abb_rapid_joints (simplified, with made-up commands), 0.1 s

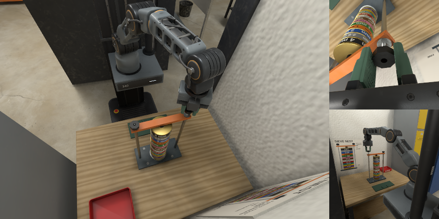R joints -12 39 51 1 91 -139, 604 122 381, -2 1 -100, 49 87 0, 29. Torso joints 486. Base. Camera 852 -89 807, -52 25 -82, 33 94 8
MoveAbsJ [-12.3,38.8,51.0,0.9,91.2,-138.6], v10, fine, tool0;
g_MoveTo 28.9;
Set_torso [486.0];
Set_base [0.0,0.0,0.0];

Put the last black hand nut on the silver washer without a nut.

MoveAbsJ [-12.3,38.6,52.5,0.9,89.9,-138.6], v60, fine, tool0;
g_MoveTo 0.0;
